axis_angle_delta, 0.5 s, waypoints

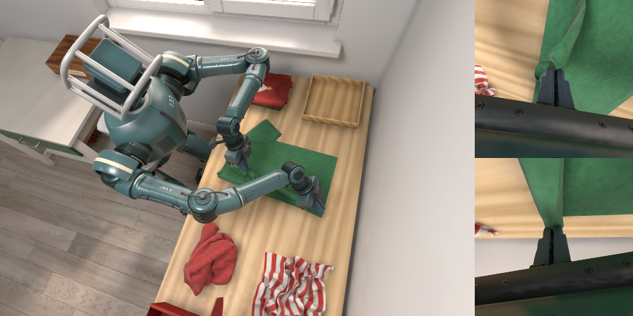R 695 -72 45, 58 -20 -79, 3 97 -22, 3. L 393 -19 107, 24 -22 -95, 5 98 -21, 3. Base. Camera 633 -367 1045, -27 36 -89, 93 34 -14

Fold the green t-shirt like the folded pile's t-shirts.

right position: 0.0 -1.1 0.6; rotation: 1.00 0.09 0.01 4.0; gripper: 0.0
left position: 0.0 -4.0 3.9; rotation: 0.92 -0.14 -0.37 8.2; gripper: 0.0
base: 0.0 0.0 0.0
